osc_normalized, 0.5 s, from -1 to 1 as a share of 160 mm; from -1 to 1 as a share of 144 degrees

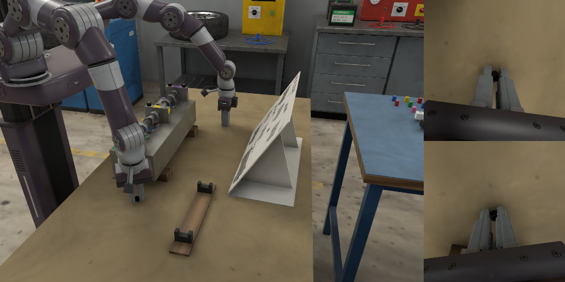R 415 -287 18, -10 17 -98, -86 -51 0, 12. L 565 248 14, 0 0 -100, -2 100 0, 12. Base. Camera 807 -970 627, -21 85 -49, 97 24 0

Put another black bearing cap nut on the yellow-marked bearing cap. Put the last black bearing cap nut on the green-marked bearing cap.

[-0.021, -0.220, 0.294, -0.029, -0.015, 0.000, 0.99, -0.058, -0.104, 0.410, 0.001, 0.000, 0.142, 1.00, 0.000, 0.000, 0.000]
